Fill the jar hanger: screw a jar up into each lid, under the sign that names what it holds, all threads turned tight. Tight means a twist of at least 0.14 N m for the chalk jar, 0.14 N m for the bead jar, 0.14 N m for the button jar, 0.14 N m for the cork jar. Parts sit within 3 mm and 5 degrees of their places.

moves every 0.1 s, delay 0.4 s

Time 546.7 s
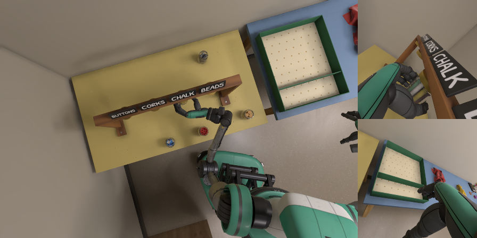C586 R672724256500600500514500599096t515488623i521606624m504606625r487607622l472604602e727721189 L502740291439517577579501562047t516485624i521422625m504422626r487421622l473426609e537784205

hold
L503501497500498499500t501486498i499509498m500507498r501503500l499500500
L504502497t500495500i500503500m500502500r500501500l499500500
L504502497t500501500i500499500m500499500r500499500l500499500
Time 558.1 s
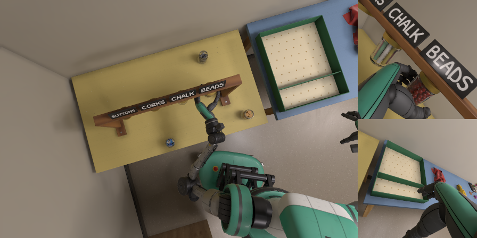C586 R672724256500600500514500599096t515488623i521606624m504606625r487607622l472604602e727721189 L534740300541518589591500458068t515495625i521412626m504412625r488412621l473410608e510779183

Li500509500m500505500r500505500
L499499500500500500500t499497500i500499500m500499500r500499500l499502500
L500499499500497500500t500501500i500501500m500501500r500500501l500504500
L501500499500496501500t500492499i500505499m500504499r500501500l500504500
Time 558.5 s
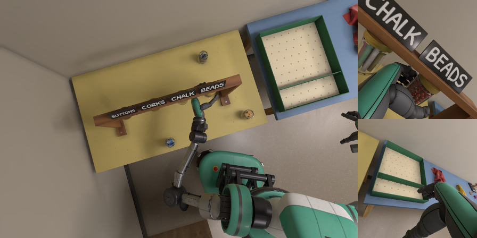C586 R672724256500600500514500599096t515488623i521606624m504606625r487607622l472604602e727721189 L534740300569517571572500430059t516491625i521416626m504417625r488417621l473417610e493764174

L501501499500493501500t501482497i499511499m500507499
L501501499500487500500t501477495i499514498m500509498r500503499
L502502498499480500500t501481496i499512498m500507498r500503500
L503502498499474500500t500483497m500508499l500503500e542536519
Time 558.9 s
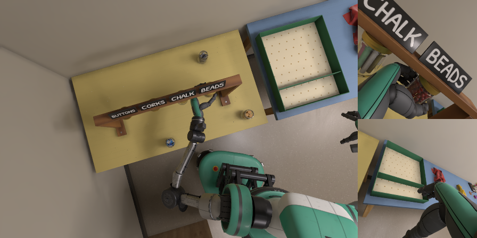C586 R672724256500600500514500599096t515488623i521606624m504606625r487607622l472604602e727721189 L533740300569517571572500430052t515486625i521418626m504418626r488417622l473421609e491762174

L503502498500471500500t500486498i500510499m500507499
L503502498500470499500t499489498i500509499r500502500e544525529
L504502499499470499500t499490498i500508499m500506499
L504502499499471499500t499491498i499507499m500505499
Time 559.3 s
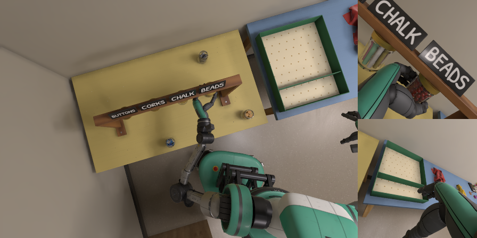C586 R672724256500600500514500599096t515488623i521606624m504606625r487607622l472604602e727721189 L534740300551518584585501448048t516482624i521420625m504419625r488419622l473422609e501772177

L504502499500471500500t499492499i499506500r500501500
L505502500500471500500m500504499e538501535
L505502500499470499500t498491499e536496536
L504502500499471499500i499505499e534492535
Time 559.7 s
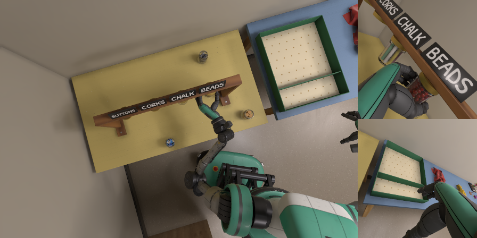C586 R672724256500600500514500599096t515488623i521606624m504606625r487607622l472604602e727721189 L533740300511517598599500488049t516484624i522421625m504420626r488419622l473425609e519783189

L504501500499477500500
L503501500500483500500t498493500i500503500m500503500
L502501500500490500500t499498500i500501500m500501500
L501502499500494500500t500501500i500500501m500499500r500499500l500499500
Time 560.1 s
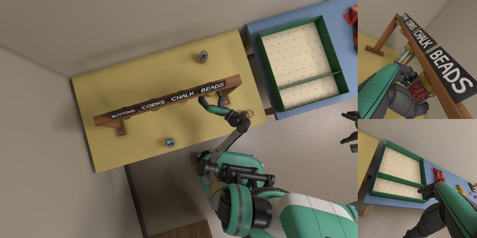C586 R672724256500600500514500599096t515488623i521606624m504606625r487607622l472604602e727721189 L533740300470517594595500531049t516485624i521421626m504420625r488420622l473425609e536784204

L501502499499497500500t500502500i500499500r500498500l500498500
Lt500502500i500498500m500498500r500497500l500497500
L499500500500506500500t500502500i500498500m500498500r500497500l500497500
L497500499500515500500t500506500i500495500m500495500r500495500l500493500
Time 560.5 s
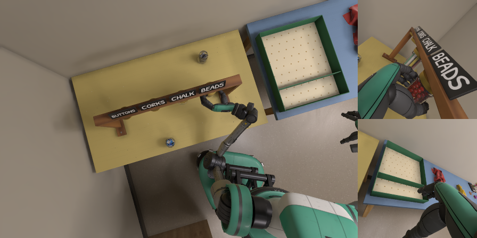C586 R672724256500600500514500599096t515488623i521606624m504606625r487607622l472604602e727721189 L534739300450517585586500550050t516485625i522420626m504419626r488420622l473425609e544781212

L496500498500524500500t499507500i500494500m500493500r500494500l500490500
L495499498500530500500m500496500r500496500e464509465
L495499498500532500500e458505462
L495499499500532500500e457500461
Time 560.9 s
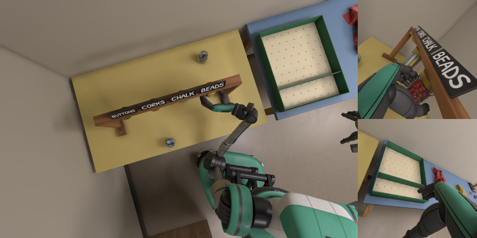C586 R672724256500600500514500599096t515488623i521606624m504606625r487607622l472604602e727721189 L534740300454517587589500546056t516488625i522417626m504417626r488416622l473421609e544781212

L496500500500532500500l500499500e456494461
L496499500500532500500e454487462
L495499500500532500500l500498500e452479464
L494499500500532499500e451471467
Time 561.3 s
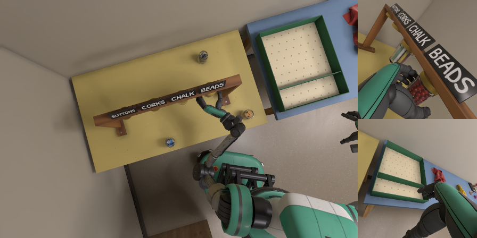C586 R672724256500600500514500599096t515488623i521606624m504606625r487607622l472604602e727721189 L533740300495518598600500505067t516494625i522412626m504412626r488412622l473412609e530785198

L495499501500530499500e453464473
L495498502500526500500t500498500m500503500r500503500l500501500e456459481
L495498502501518500500t500492500i499506500m500509500r500508500l500506500e467464489
L496499501501511500500t499489500i499509500m500507500r500510500l499508500e479474494
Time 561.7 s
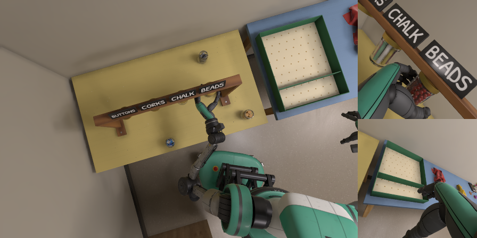C586 R672724256500600500514500599096t515488623i521606624m504606625r487607622l472604602e727721189 L534740300541518589591500458067t515494625i522412626m504412626r488412622l473410609e511779183

L498499501500506500500t499496500i500509500m500505500r500505500e490487498
Lt500497500i500503500m500500499r500499500l499501499
Lt500497499i500501499m500502499r500501500l500502499
Lt501485498i500506499m500505499r500502500
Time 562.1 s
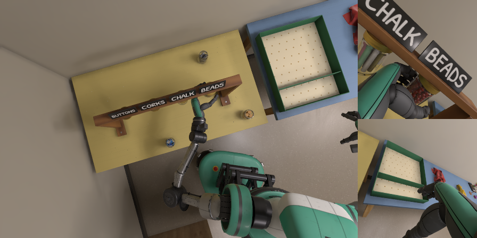C586 R672724256500600500514500599096t515488623i521606624m504606625r487607622l472604602e727721189 L534740300568517571572500431059t516490625i521415626m504417626r488417622l473416610e493764174

L500500499500498500500t502476495i500512498m500508498r500503499
L500500499500493500500i500513499r500504499
L501501499500487500500i500514498m500510498l500502500
L502501498499480500500t501482497i499512499m500509499e533535511
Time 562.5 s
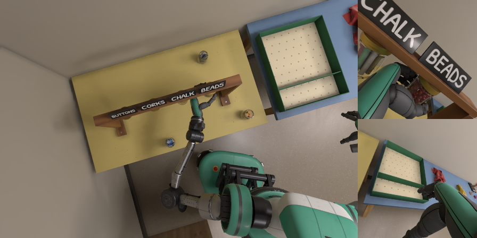C586 R672724256500600500514500599096t515488623i521606624m504606625r487607622l472604602e727721189 L533740300571518568569500428051t515485624i521419626m504418625r487418622l472421609e491761173

L503502498499474500500t500484498i499509499m500508499r500503500
L504502498500471500500t500487498i499508499m500506499e545534525
L504502498500470499500t499488498i500507499r500502500e545527530
L504502499499470499500t499490498i500506499m500505499e544519533
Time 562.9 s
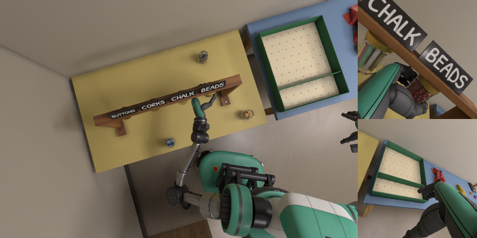C586 R672724256500600500514500599096t515488623i521606624m504606625r487607622l472604602e727721189 L534740300561518577578501438048t516483624i521420625m504420625r487419621l473423609e496767175

L504502499499470499500t499491499e543512535
L505502499499470500500i499505500e541507536
L505502500499470500500t499489499e540502537
L505502501500470500500i499506500e538497537
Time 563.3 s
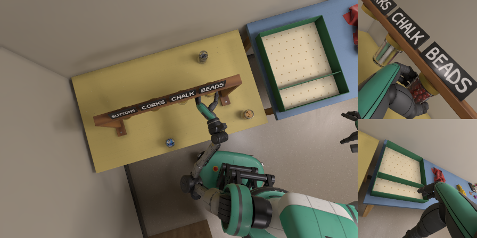C586 R672724256500600500514500599096t515488623i521606624m504606625r487607622l472604602e727721189 L533740300524517596597501476049t516484624i521420625m504420625r487419621l473424609e514781184

L504502501500471500500e535492535
L503502501499476500500
L503501501499482499500t499492499i500504499m500504499r500501500
L502501500499489499500t500497500i500501500m500501500
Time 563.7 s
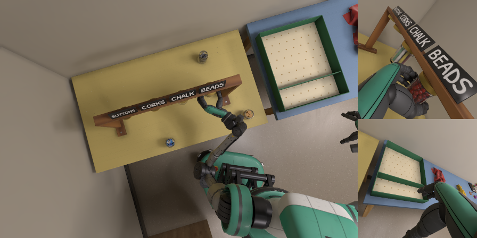C586 R672724256500600500514500599096t515488623i521606624m504606625r487607622l472604602e727721189 L533739300481517597598500519050t516485624i521420626m504420625r487419621l473424609e532784200

L501502500500495500500t500501500i500499500m500499500r500499500l500499500
L500502499500497500500t500501500i500499500m500499500r500499500l500498500
L500501499499499500500t500502500i500498500m500498500r500498500l500497500
L499500500499507500500t500502500i500497500m500498500r500497500l500497500
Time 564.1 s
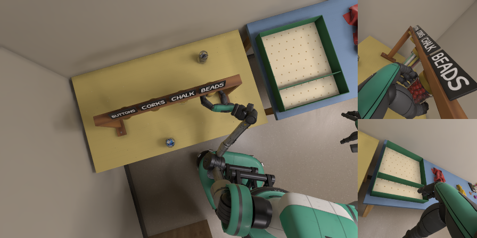C586 R672724256500600500514500599096t515488623i521606624m504606625r487607622l472604602e727721189 L534739300452517586587500549050t516485624i521420625m504420625r487419622l473424609e544781212

L497500500500516500500t500506500i500495500m500495500r500494500l500493500
L495500498500524500500t499507500i500494500m500494500r500494500l500489500
L495500498500529500500i500496500m500496500r500496500e463509465
L495500498500531500500r500499500e458505462
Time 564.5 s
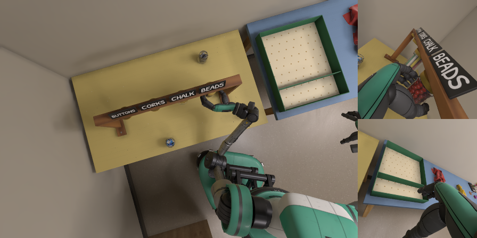C586 R672724256500600500514500599096t515488623i521606624m504606625r487607622l472604602e727721189 L534740300450517585586500551054t516487625i521418626m504418625r487418622l473421609e546780213

L496499499500532500500e457500461
L496499499500532500500e456494460
L495499500500532500500e454487461
L495499500500532500500e452480464
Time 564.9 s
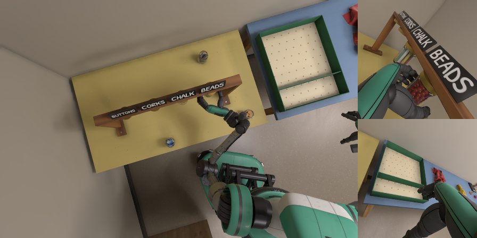C586 R672724256500600500514500599096t515488623i521606624m504606625r487607622l472604602e727721189 L533740300484518597599500517067t516494625i521412626m504412625r487411622l472410609e535784202

L495499501500532500500e451472468
L495499501500530499500e453465474
L495498502501526499500t500497500i500502500m500503500r500503500l500504500e457460480
L495498502501519500500t500492500i500507500m500508500r500508500l500506500
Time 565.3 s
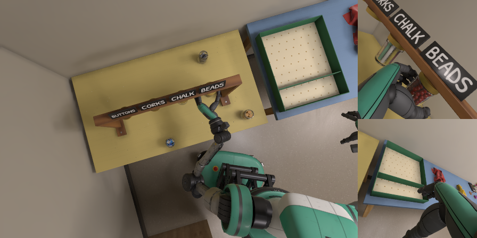C586 R672724256500600500514500599096t515488623i521606624m504606625r487607622l472604602e727721189 L534740300530518594595500470067t515494625i521412626m504412625r487412622l473410609e516782186

L496498501500511500500t500488500i500511500m500512500r500512500l500508500
Lt500489500i500511500m500510500r500510500
L500500500500500500500t500499500i499500500m500501500r500501500l500503500
L501500499500498500500t500490498i499503499m500502498r500502500
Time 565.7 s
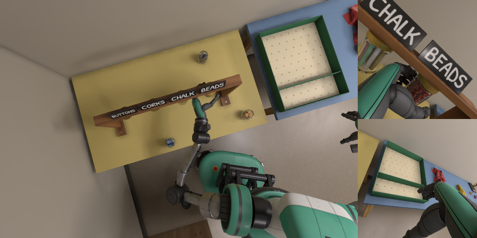C586 R672724256500600500514500599096t515488623i521606624m504606625r487607622l472604602e727721189 L534740300566517574575500433064t515493625i521413626m504414625r487413622l473413609e497768175

L501500499500496500500t501477495i499510498m500505498r500503499l500501500
L501501499499492500500t502471493i500515498m500509498r500505499
L501502499499488500500t502473494i500515498
L502502498499481500500t502470492i500520497m500514498l500505500
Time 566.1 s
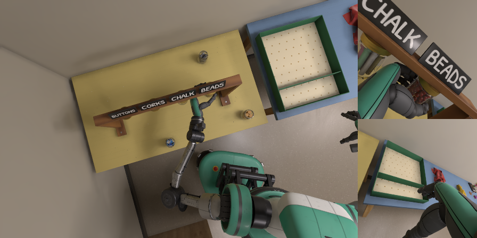C586 R672724257500600500514500599096t515488623i521606624m504606625r487607622l472604602e727721189 L533740300570517570571500429051t515486625i521419626m504419626r487420622l473419609e491761174

L503502498500475500500i499519497
L503502499500472499500t501472493i499518497l500504500e543532524
L504502499499472499500t500473493i499516497m500512497
L504503499499472499500t500475494i499515498m500511498
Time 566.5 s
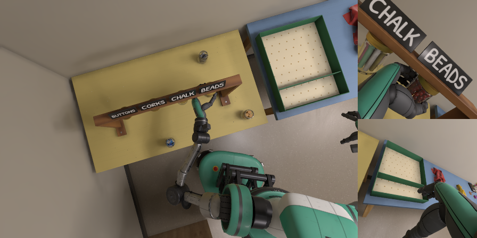C586 R672724256500600500514500599096t515488623i521606624m504606625r487607622l472604602e727721189 L534740300560518578579501439048t516483624i521420625m504419625r487419622l473420609e497768175

L504503499499472499500t500477495i499514498m500510498
L504503500499472499500t500478495i499513498m500509498e538507533
L504503500500472499500t499479495i499512498r500503500e535502534
L504503500500472499500t499480496e535498534
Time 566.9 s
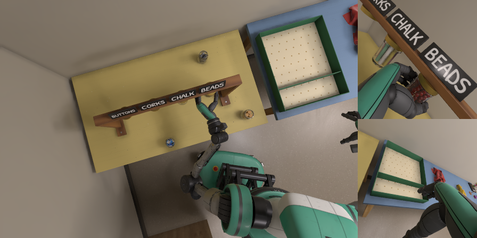C586 R672724256500600500514500599096t515488623i521606624m504606625r487607622l472604602e727721189 L533739300524517595597501475048t516483624i521421625m504420625r487420621l473425609e514781185

L504503501499472499500t499479496
L504502501499475499500t499477495
L503502500499479500500t500476495i499513498
L503502499500484500500r501504499l500502500
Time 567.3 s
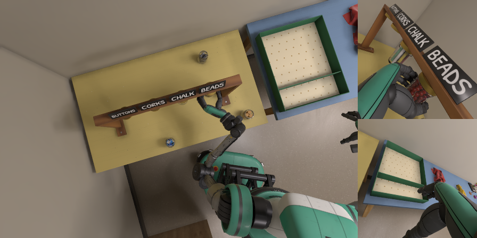C586 R672724256500600500514500599096t515488623i521606624m504606625r487607622l472604602e727721189 L533739300485516598599500515048t516484624i521421625m504420626r487420622l473425609e530784198

L503501498500488499500m500509498
L502501498500493499500
hold
hold
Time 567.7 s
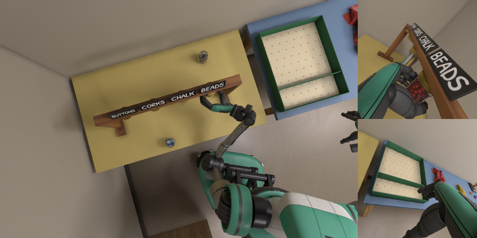C586 R672724257500600500514500599096t515488623i521606624m504606625r487607622l472604602e727721189 L533739300455517588589501545047t515483624i521421625m504420626r487420622l473425609e542782210

L501501497t501489498i500506499m500505499r500502500l500501500
L502502496t500499500i501500500m499500500r500500501l499500500
L502503496t500501500i500499500m500499500r500499500l500499500
L502504496t499501500i499499500m500498500r500498500l500498500
L501508498t499501500i499498500m500498500r500497499l500497500
L500512500t499502500i500498500m500497500r500497500l500496500
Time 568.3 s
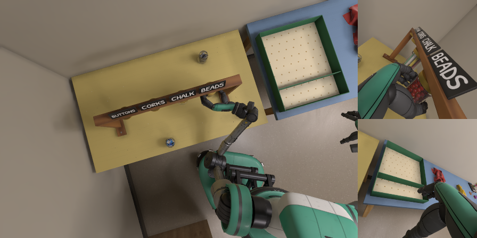C586 R672724256500600500514500599096t515488623i521606624m504606625r487607622l472604602e727721189 L534739300450517585586500551048t515483624i521421625m504420626r488420622l473425609e545780213

L500521500t499509500i500492500m500493500r500492500l500488500
L500530498499502499500t500514500i500488500m500488499r500488500l500483498e494508484
L502535494500507498500t500512500m500491499e488511474
L505537489500513497500r500495500e484513464
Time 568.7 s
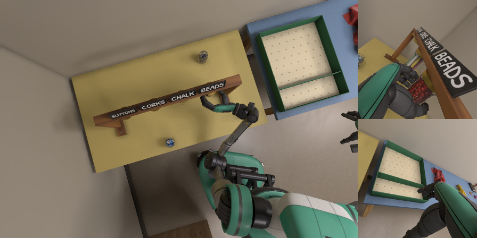C586 R672724256500600500514500599096t515488623i521606624m504606625r487607622l472604602e727721189 L534741299449517584585500552053t516486624i521418625m504418626r488417622l472423609e546781212

L508536484500519496500e478513454
L511532481500523495500e472509449
L515527482499526494500e468503449
L517524484499528495500e465496452
